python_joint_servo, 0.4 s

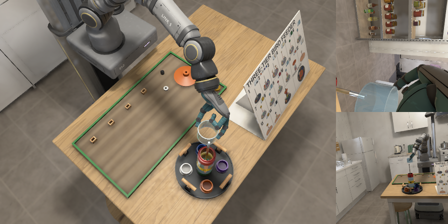R joints -16 41 -33 66 -10 32 -16, 671 -129 329, 7 -65 -76, 99 11 -1, 36, tips 13 6 105, 13 71 106, 6 37 53. Torso joints 558. Base. Camera 811 -401 1001, -35 32 -88, 76 65 -7
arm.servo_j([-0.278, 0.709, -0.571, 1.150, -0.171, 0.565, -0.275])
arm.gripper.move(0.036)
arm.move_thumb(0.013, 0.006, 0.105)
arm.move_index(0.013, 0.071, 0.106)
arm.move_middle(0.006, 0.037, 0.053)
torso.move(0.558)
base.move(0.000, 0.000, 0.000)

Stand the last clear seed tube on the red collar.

arm.servo_j([-0.175, 0.741, -0.483, 1.067, -0.121, 0.555, -0.383])
arm.gripper.move(0.021)
arm.move_thumb(0.013, 0.014, 0.105)
arm.move_index(0.013, 0.064, 0.106)
arm.move_middle(0.006, 0.038, 0.053)
